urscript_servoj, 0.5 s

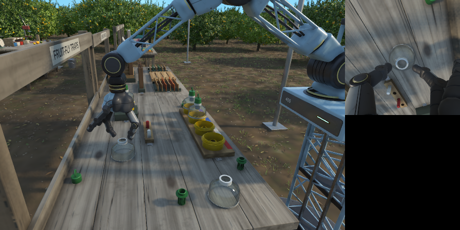R joints -2 54 -7 74 7 53 18, 877 -21 105, 0 0 -100, 92 -39 0, 52, tips 0 -39 176, 30 125 157, 0 36 178, -30 124 157. Torso joints 544. Base. Camera 757 779 518, -10 -92 -39, -100 10 1
servoj([-0.0423, 0.9338, -0.1165, 1.2944, 0.1163, 0.9208, 0.3058])
rq_move(168)
set_thumb([0.000, -0.039, 0.176])
set_index([0.030, 0.125, 0.157])
set_middle([0.000, 0.036, 0.178])
set_ring([-0.030, 0.124, 0.157])
set_torso([0.544])
set_base([0.000, 0.000, 0.0000])

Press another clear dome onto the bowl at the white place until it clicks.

servoj([-0.0413, 0.9596, -0.1133, 1.3035, 0.1188, 0.8860, 0.3044])
rq_move(223)
set_thumb([0.000, -0.024, 0.176])
set_middle([0.000, 0.022, 0.178])
set_ring([-0.030, 0.125, 0.157])
set_base([0.000, 0.000, -0.0004])
